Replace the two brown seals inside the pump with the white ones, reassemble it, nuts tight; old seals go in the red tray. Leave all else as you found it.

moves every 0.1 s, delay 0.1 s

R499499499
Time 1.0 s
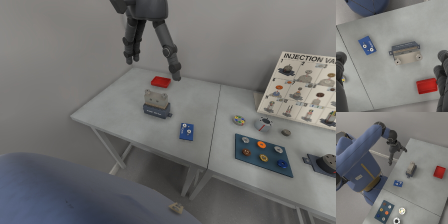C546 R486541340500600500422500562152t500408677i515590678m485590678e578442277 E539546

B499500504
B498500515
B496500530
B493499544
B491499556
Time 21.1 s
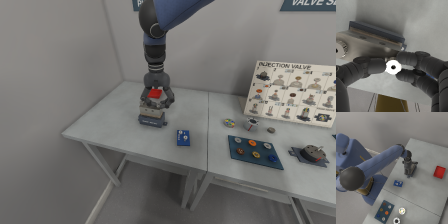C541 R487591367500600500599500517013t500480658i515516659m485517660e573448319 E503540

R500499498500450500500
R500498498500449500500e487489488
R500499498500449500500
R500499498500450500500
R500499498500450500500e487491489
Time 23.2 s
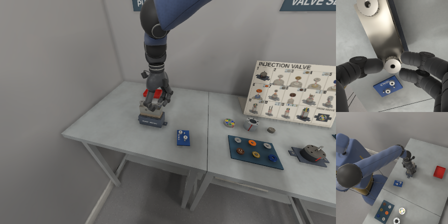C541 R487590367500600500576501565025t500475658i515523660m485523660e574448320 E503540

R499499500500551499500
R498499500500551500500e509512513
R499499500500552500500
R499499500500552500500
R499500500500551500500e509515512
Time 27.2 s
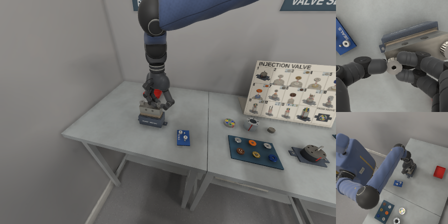C541 R488591367500600500410500543012t500482657i515516659m485517659e588469337 E503540

R499497500501456500500t500514493i500489495m500488495
R499498500500454500500t500512493i500491496m500489495
R499498500500453500500t500509495i500493497m500491496e496492494
R498498500500452500500t500507496i500495498m500493497
R498498499501451500500t500506497i500496498m500494497e494489492
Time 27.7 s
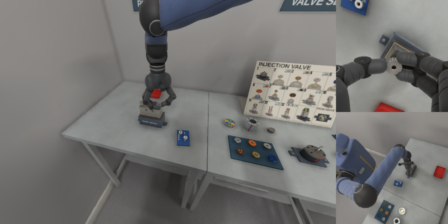C541 R488591367499600500408499461012t500481658i515516659m485517660e587466334 E503540

R498498500501451500500t500505498i500497499m500495498
R498498499500451499500
R498499499500451499500t500505498i500498499m500496498e492489492
R498499499500451500500
R498498499500450500500t500504498e492488491
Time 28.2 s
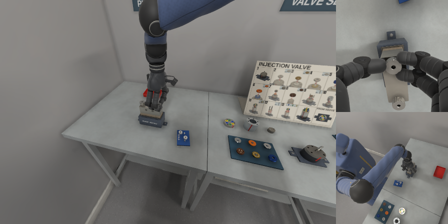C541 R487590368500600500465500406014t500480658i515516660m485517660e584461331 E503540

R498499499500449500500
R498499498501448500500e491488490
R498498498501449500500
R498498498500449500500t500506497i500497498e490488490
R498499498500449500500t500507497m500495498
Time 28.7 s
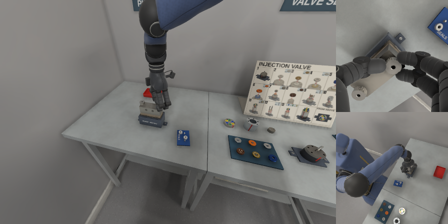C541 R487590368500600500562500421014t500480658i515517660m485517660e578453324 E503540

R498499498500449500500i500496498e489488489
R499498498501449500500m500495497
R499498497501449500500
R499498497500449500500e488489489
R500498498500450500500
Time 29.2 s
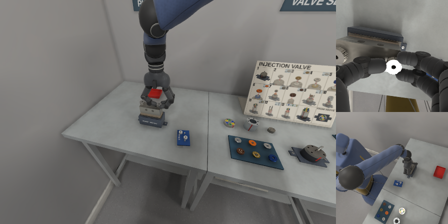C541 R487590367500600500600500504014t500481658i515517660m485517660e572446318 E503540

R500498498500449500500
R500498498500449500500e486489488
R500498498500449500500
R500498498501449500500
R500498498501449500500e487490488
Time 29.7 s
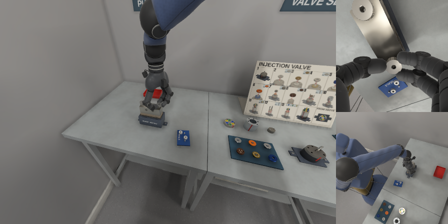C541 R487590367500600499555500583014t500481658i515517660m485517660e565440311 E503540

R501498499500449500500
R500498499500457500500
R500498499500476500500e492496494
hold
hold
